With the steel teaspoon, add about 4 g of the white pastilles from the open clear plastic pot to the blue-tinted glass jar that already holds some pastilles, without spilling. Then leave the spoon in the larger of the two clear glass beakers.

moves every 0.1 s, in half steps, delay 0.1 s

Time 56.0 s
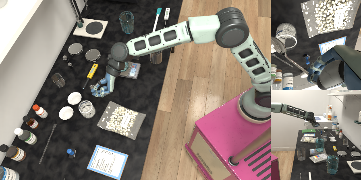C560 R434711365410513459532583454000t513535604i520544605m506544604r491536547l482535542e569659396

R462518439496498498500
R472522461490498498500
R482524483485498495500
R491518500487500494500
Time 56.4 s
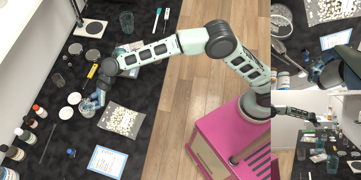C560 R426716354411513457535580451000t513535604i520544605m506544604r491536547l482535542e560666394

R498512504491500496500
R501504503494500499500
hold
hold
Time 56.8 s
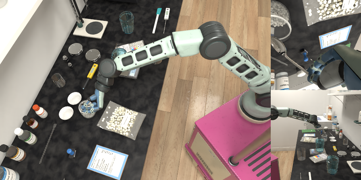C560 R425718354411512456537576446000t513535604i520544605m506544604r491536547l482535542e559667396

R503496499
hold
hold
R504496500
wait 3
